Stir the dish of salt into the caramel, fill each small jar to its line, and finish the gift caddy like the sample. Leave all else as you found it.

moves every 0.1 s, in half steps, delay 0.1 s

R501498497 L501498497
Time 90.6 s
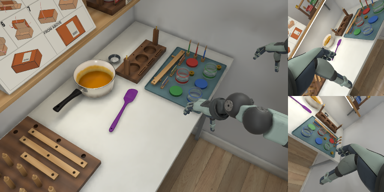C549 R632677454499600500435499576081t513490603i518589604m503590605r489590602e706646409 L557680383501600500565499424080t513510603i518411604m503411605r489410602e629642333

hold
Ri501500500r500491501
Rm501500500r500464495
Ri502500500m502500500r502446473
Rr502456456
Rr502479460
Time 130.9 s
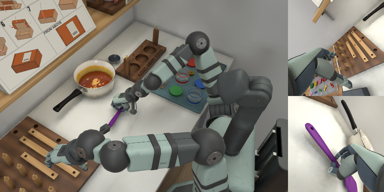C549 R482738436500600500407500536005t515526590i515550591m506537554r491535549e558655454 L454680341501600500596499472080t513510603i518411604m503411605r489410602e545640334

hold
hold
hold
hold
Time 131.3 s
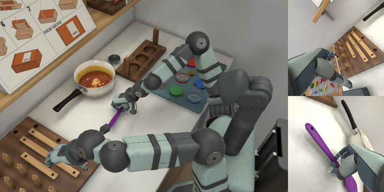C549 R482738436500600500407500536005t515526590i515550591m506537554r491535549e558655454 L454680341501600500596499472080t513510603i518411604m503411605r489410602e545640334

hold
Rt501507497i501493497
Rt502511495i502489495r500501499
Rt501512494i502489494m500501499
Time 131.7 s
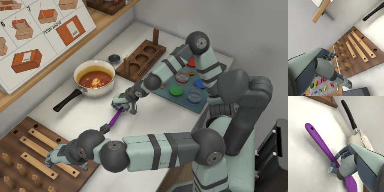C549 R482738436500600500407500536004t515527590i515550591m506537554r491535549e558655454 L454680341501600500596499472080t513510603i518411604m503411605r489410602e545640334

R502496499i502489494r500501499
R502482499t501512495i502488494
R498464501498502501500m500500499r500500499
R486448512490508507500
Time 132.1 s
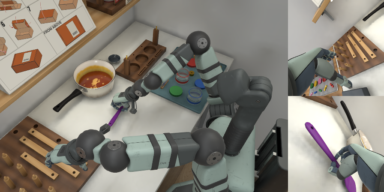C549 R482736436500600500407500537003t515527590i518549592m506538553r491536548e559654454 L454680341501600500596499472080t513510603i518411604m503411605r489410602e545640334

R473438526483512516500
R464440535479516520500
R462442538475518522500t504512494i496489492
R461446537475518522500
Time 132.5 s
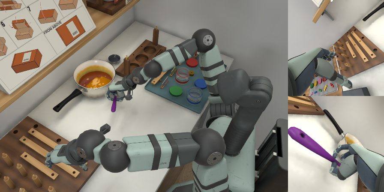C549 R475724441489599487411495546002t513528590i522547592m506538553r491536547e564654457 L454680341501600500596499472080t513510603i518411604m503411605r489410602e545640334

R461444537476518524500
R461446534476516524500t505512494i500489492
R462446536475518522500
R462446536475518522500
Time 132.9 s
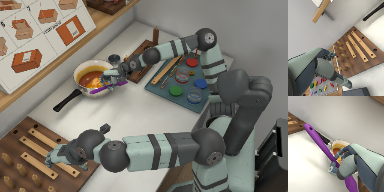C549 R466712449470591472419491558003t515527591i515549592m506538553r491536547e567657463 L454680341501600500596499472080t513510603i518411604m503411605r489410602e545640334

R459446533476518524500i502490494
R459446533476518524500
R461448534477518521500
R461446534475518522500
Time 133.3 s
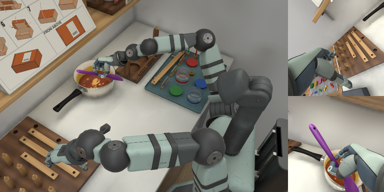C549 R456700456451579462429490570003t517527590i515548591m506538553r491536547e567661466 L454680341501600500596499472080t513510603i518411604m503411605r489410602e545640334

R460446532476518524500
R461446534476518524500
R460448532477518521500
R460446532475518522500
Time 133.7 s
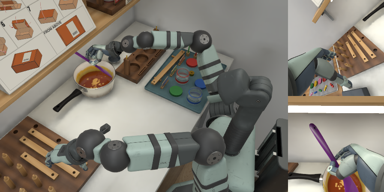C549 R447688464434562456441494580003t517527590i515549591m506538553r491536547e564663467 L454680341501600500596499472080t513510603i518411604m503411605r489410602e545640334

R461450530478516523500
R467454527481514519500
R475460518483512516500
R488476507491508509500
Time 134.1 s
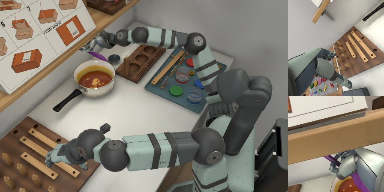C549 R438678470422544456450499587003t515527590i515549592m506538553r491536547e559665466 L454680342501600500596499472080t513510603i518411604m503411605r489410602e545640334

hold
hold
hold
hold
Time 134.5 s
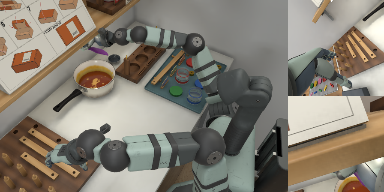C549 R437676471420541457452500588003t514527591i515549592m506538553r491536547e558666466 L454680341501600500596499472080t513510603i518411604m503411605r489410602e545640334

hold
R503498496
hold
R503496496
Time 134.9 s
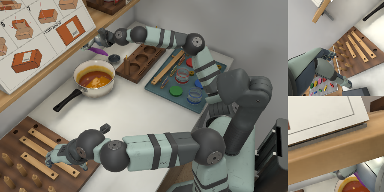C549 R437676471420541457452500588003t515527591i515549592m506538553r491536547e558665466 L454680341501600500596499472080t513510603i518411604m503411605r489410602e545640334

hold
hold
hold
hold
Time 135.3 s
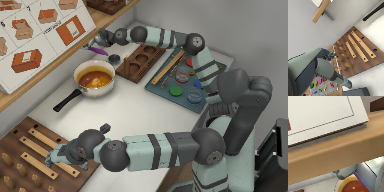C549 R437676471420541457452500588003t515527591i515549592m506538553r491536547e558665466 L454680342501600500596499472080t513510603i518411604m503411605r489410602e545640334

hold
hold
hold
hold
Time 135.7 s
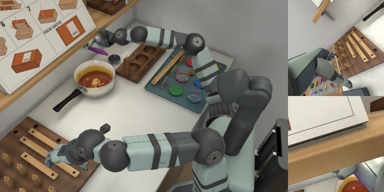C549 R437676471420541457452500588003t515527591i515549592m506538553r491536547e558665466 L454680342501600500596499472080t513510603i518411604m503411605r489410602e545640334

hold
hold
hold
hold
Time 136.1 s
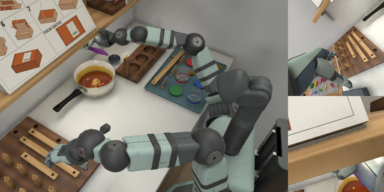C549 R437676471420541457452500588003t515527591i515549592m506538553r491536547e558665466 L454680342501600500596499472080t513510603i518411604m503411605r489410602e545640334

hold
hold
hold
hold
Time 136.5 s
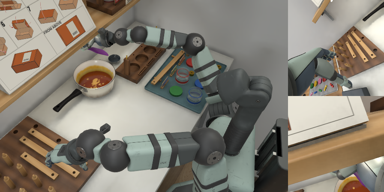C549 R437676471420541457452500588003t515527591i515549592m506538553r491536547e558665466 L454680342501600500596499472080t513510603i518411604m503411605r489410602e545640334

hold
hold
hold
hold
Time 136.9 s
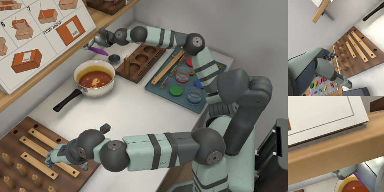C549 R437676471420541457452500588003t515527591i515549592m506538553r491536547e558665466 L454680342501600500596499472080t513510603i518411604m503411605r489410602e545640334

hold
hold
hold
hold
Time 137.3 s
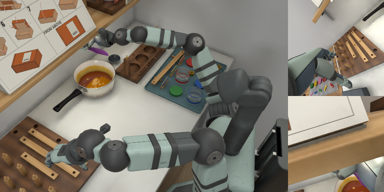C549 R437676471420541457452500588003t515527591i515549592m506538553r491536547e558665466 L454680342501600500596499472080t513510603i518411604m503411605r489410602e545640334

hold
hold
hold
hold
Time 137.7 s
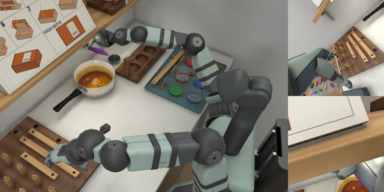C549 R437676471420541457452500588003t515527591i515549592m506538553r491536547e558665466 L454680342501600500596499472080t513510603i518411604m503411605r489410602e545640334

hold
Ri502489493
hold
hold
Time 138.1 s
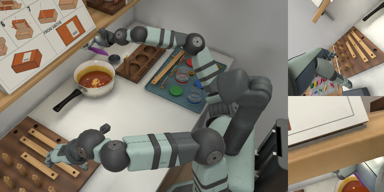C549 R437676471420541457452500588003t515527591i515549592m506538553r491536547e558665466 L454680342501600500596499472080t513510603i518411604m503411605r489410602e545640334

hold
hold
hold
hold
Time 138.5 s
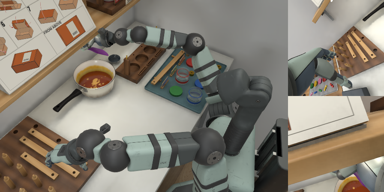C549 R437676471420541457452500588003t515527591i515549592m506538553r491536547e558665466 L454680342501600500596499472080t513510603i518411604m503411605r489410602e545640334

hold
hold
hold
hold
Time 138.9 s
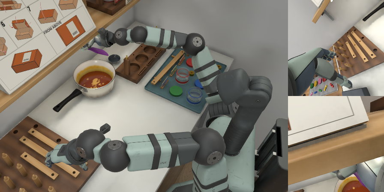C549 R437676471420541457452500588003t515527591i515549592m506538553r491536547e558665466 L454680342501600500596499472080t513510603i518411604m503411605r489410602e545640334

hold
hold
hold
hold
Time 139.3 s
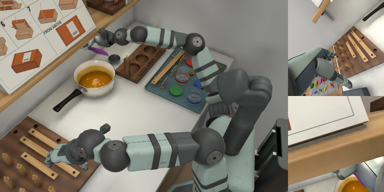C549 R437676471420541457452500588003t515527591i515549592m506538553r491536547e558665466 L454680342501600500596499472080t513510603i518411604m503411605r489410602e545640334

R504506495
R508514494498500501500
R510524493497502504500
R508532489498506505500
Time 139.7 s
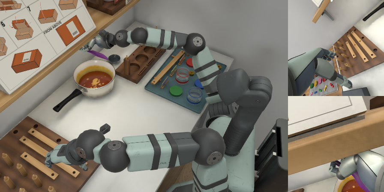C549 R438678470420541456452500588003t515527591i515549592m506538553r491536547e558666467 L454680341501600500596499472080t513510603i518411604m503411605r489410602e545640334

R495538487496514514500e491524514
R480540483492520520500
R473538483491524525500
R475536482493524524500
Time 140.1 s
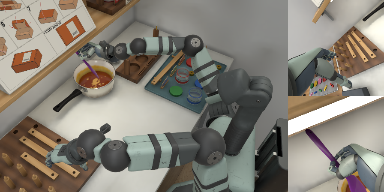C549 R435686468411530464463500593003t517528590i515549591m506538553r491536547e557670469 L454680342501600500596499472080t513510603i518411604m503411605r489410602e545640334

R480528483493522522500
R485520488493516517500
R494512492497510511500
hold
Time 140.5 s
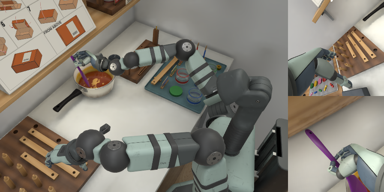C549 R431692466404515476476500597003t517528590i515549591m506538553r491536547e550674467 L454680341501600500596499472080t513510603i518411604m503411605r489410602e545640334

R502498499t500511495i502489493
hold
hold
Ri498488492
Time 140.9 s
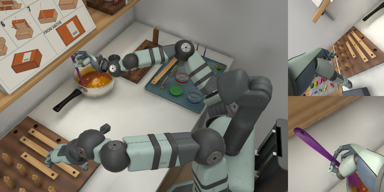C549 R431692466404514477477500597003t515528591i521548591m506538553r491536547e549675467 L454680341501600500596499472080t513510603i518411604m503411605r489410602e545640334

hold
Rt504512495
hold
hold
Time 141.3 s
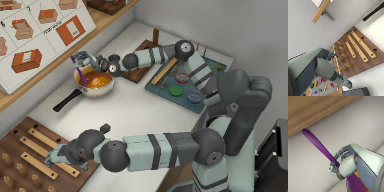C549 R431692466404514477477500597003t516527591i516549591m506538553r491536547e549675467 L454680341501600500596499472080t513510603i518411604m503411605r489410602e545640334

Rt502512493i502489493
hold
hold
hold
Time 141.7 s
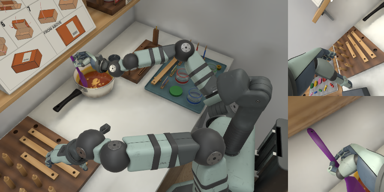C549 R431692466404514477477500597003t517527591i515548591m506538553r491536547e549675467 L454680341501600500596499472080t513510603i518411604m503411605r489410602e545640334

hold
hold
hold
Rt500512493i502490494
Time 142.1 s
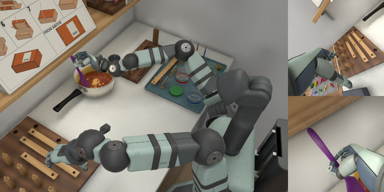C549 R431692466404514477477500597004t517527591i515548591m506538553r491536547e549675467 L454680341501600500596499472080t513510603i518411604m503411605r489410602e545640334

hold
hold
hold
hold
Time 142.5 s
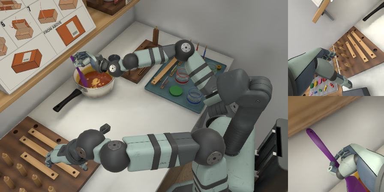C549 R431692466404514477477500597004t517527591i515548591m506538553r491536547e549675467 L454680341501600500596499472080t513510603i518411604m503411605r489410602e545640334

hold
hold
hold
hold
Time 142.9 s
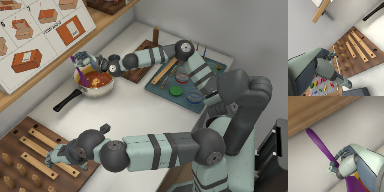C549 R431692466404514477477500597004t517527591i515548591m506538553r491536547e549675467 L454680341501600500596499472080t513510603i518411604m503411605r489410602e545640334

hold
hold
hold
hold
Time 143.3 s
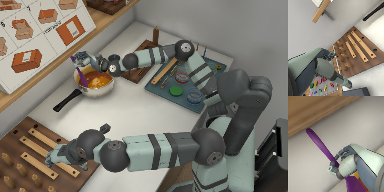C549 R431692466404514477477500597004t517527591i515548591m506538553r491536547e549675467 L454680341501600500596499472080t513510603i518411604m503411605r489410602e545640334

hold
hold
hold
hold
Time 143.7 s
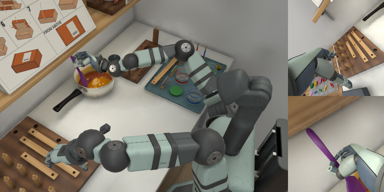C549 R431692466404514477477500597004t517527591i515548591m506538553r491536547e549675467 L454680341501600500596499472080t513510603i518411604m503411605r489410602e545640334

hold
Rt499512493
hold
hold
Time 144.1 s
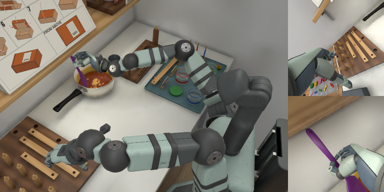C549 R431692466404514477477500597004t516527591i515548591m506538553r491536547e549675467 L454680341501600500596499472080t513510603i518411604m503411605r489410602e545640334

hold
hold
hold
hold
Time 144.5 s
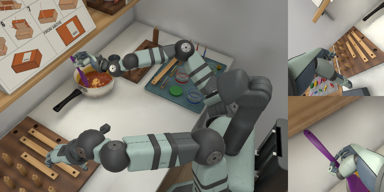C549 R431692466404514477477500597004t516527591i515548591m506538553r491536547e549675467 L454680341501600500596499472080t513510603i518411604m503411605r489410602e545640334

hold
hold
hold
hold
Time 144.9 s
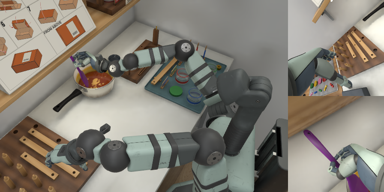C549 R431692466404514477477500597004t516527591i515548591m506538553r491536547e549675467 L454680341501600500596499472080t513510603i518411604m503411605r489410602e545640334

hold
hold
hold
hold
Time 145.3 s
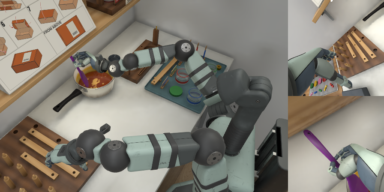C549 R431692466404514477477500597004t516527591i515548591m506538553r491536547e549675467 L454680341501600500596499472080t513510603i518411604m503411605r489410602e545640334

hold
R516510505501502497500
R529522512501506497500
R533526516501508497500
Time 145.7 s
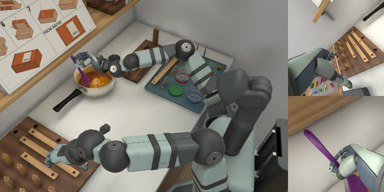C549 R431693466404515478477500597004t516527591i515548591m506538553r491536547e550675467 L454680341501600500596499472080t513510603i518411604m503411605r489410602e545640334

R533526516501508497500t500513493i502490495
R533526516501508497500
R531524515501508497500
R521514523
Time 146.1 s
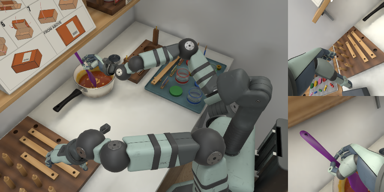C549 R438699470403517483483500599004t515527591i516548591m506538553r491536547e554676471 L454680341501600500596499472080t513510603i518411604m503411605r489410602e545640334

R512504527
R517498516
R526496498
R527496479
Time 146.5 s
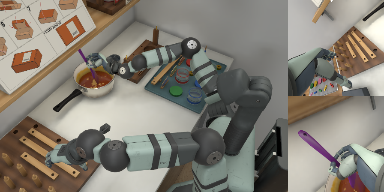C549 R442702475403518486485500599003t515527591i517549592m506538553r491536547e557677473 L454680342501600500596499472080t513510603i518411604m503411605r489410602e545640334

R519496467
R506498460
R491498457
R474498464
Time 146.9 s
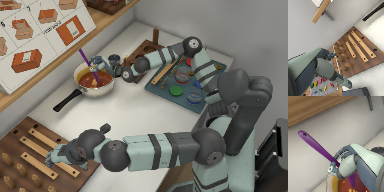C549 R446702469403517485485500599003t515527591i517549592m506538553r491536547e558675473 L454680341501600500596499472080t513510603i518411604m503411605r489410602e545640334

R462498475
R453500493
R452498512
R461498534
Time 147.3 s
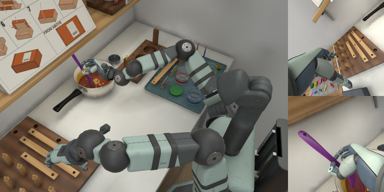C549 R438702465403518486485500599003t515527591i517549592m506538553r491536547e550675468 L454680341501600500596499472080t513510603i518411604m503411605r489410602e545640334

R476498549
R499498557
R522498559
R547496545500500500500
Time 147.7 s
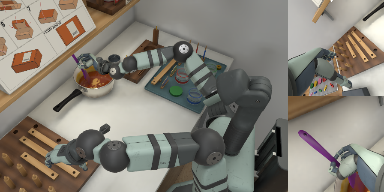C549 R433702476403518486485500599003t515527591i517549592m506538553r491536547e548677468 L454680341501600500596499472080t513510603i518411604m503411605r489410602e545640334

R562496524
R569496498
R563496473
R548498450
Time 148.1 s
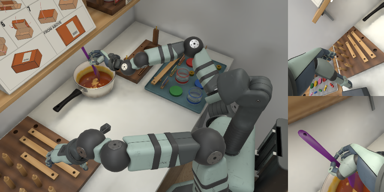C549 R445701480403518486485500599003t515527591i517549592m506538553r491536547e560677475 L454680342501600500596499472080t513510603i518411604m503411605r489410602e545640334

R526498434
R499498430
R476498433e447494469
R452498448
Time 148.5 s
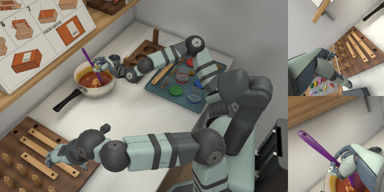C549 R450701469403518485485500599003t515527591i517549592m506538553r491536547e561674474 L454680341501600500596499472080t513510603i518411604m503411605r489410602e545640334

R438498472
R434498499
R440498523
R457498548
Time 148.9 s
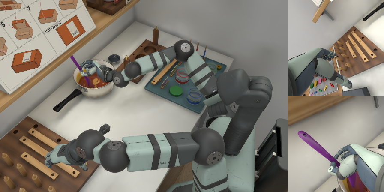C549 R435702463403518486485500599003t515527591i517549592m506538553r491536547e549675466 L454680341501600500596499472080t513510603i518411604m503411605r489410602e545640334

R476498562
R504498568
R529498564t502513493
R553496549
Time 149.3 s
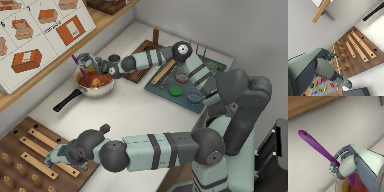C549 R432702476403518486485500599003t515527591i517549592m506538553r491536547e548677467 L454680341501600500596499472080t513510603i518411604m503411605r489410602e545640334

R569496527
R573496497
R568496471
R549498447
